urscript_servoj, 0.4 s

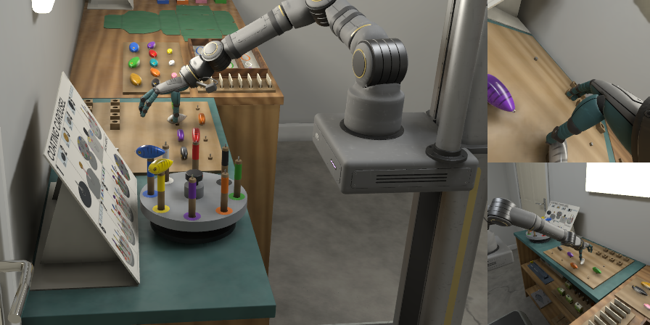R joints 80 69 53 87 -4 11 -67, 543 -285 46, 26 2 -97, 96 8 26, 76, tips 12 -5 105, 20 83 106, 5 83 105. Torso joints 581. Base. Camera 619 1561 785, -15 -89 -43, -99 14 5
servoj([1.3945, 1.2110, 0.9278, 1.5189, -0.0634, 0.1997, -1.1614])
rq_move(15)
set_thumb([0.012, -0.005, 0.105])
set_index([0.020, 0.083, 0.106])
set_middle([0.005, 0.083, 0.105])
set_torso([0.581])
set_base([0.000, 0.000, 0.0000])

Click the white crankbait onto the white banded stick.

servoj([1.3334, 1.2712, 0.9151, 1.3359, -0.0699, 0.2977, -1.1688])
rq_move(16)
set_index([0.020, 0.083, 0.105])
set_middle([0.005, 0.084, 0.105])
